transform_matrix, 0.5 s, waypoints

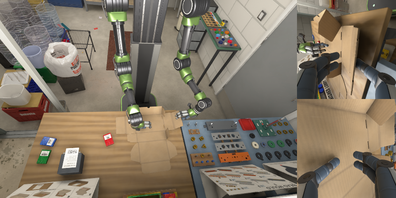R 509 -32 832, -11 67 -74, 8 74 66, 28, tips 0 -23 145, 12 23 147, -12 23 147. L 465 225 859, 3 -81 -59, 4 59 -81, 31, tips 0 25 146, 12 -23 147, -12 -24 147. Base. Camera 927 -197 1853, -54 17 -82, 13 98 12
right matrix: -0.991 0.082 -0.107 0.509 -0.011 0.745 0.667 -0.032 0.134 0.662 -0.737 0.832; gripper: 0.028; thumb: 0.000 -0.023 0.145; index: 0.012 0.023 0.147; middle: -0.012 0.023 0.147
left matrix: -0.999 0.037 0.033 0.465 -0.005 0.587 -0.810 0.225 -0.049 -0.809 -0.586 0.859; gripper: 0.031; thumb: 0.000 0.025 0.146; index: 0.012 -0.023 0.147; middle: -0.012 -0.024 0.147
base: 0.000 0.000 0.000

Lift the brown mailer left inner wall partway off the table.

right matrix: -0.990 0.084 -0.110 0.507 -0.011 0.744 0.668 -0.032 0.138 0.663 -0.736 0.822; gripper: 0.062; thumb: 0.000 -0.057 0.147; index: 0.012 0.023 0.146; middle: -0.012 0.023 0.146
left matrix: -0.992 0.095 0.077 0.465 -0.006 0.588 -0.808 0.163 -0.122 -0.803 -0.584 0.928; gripper: 0.029; thumb: 0.000 0.023 0.146
